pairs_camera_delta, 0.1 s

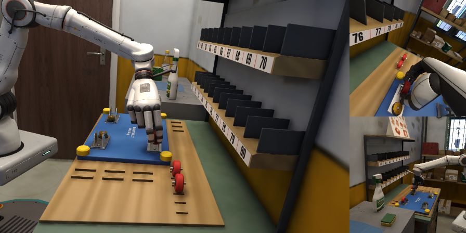R -67 63 865, 8 94 33, 7 32 -94, 41, tips 21 36 176, 34 98 178, 8 98 178, -14 62 79, -32 60 72. Base. Camera 423, 12 -94 -31

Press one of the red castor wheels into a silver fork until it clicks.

position x=-1 y=+10 z=+4 grip=-15 thumb thumb_x=+2 thumb_y=+30 thumb_z=-8 index index_x=-3 index_y=-17 index_z=-4 middle middle_x=+0 middle_y=-16 middle_z=-5 ring ring_x=-1 ring_y=+0 ring_z=+0 little little_x=+1 little_y=+0 little_z=+0 | base forward=+0 left=+0 turn_left=+0.0
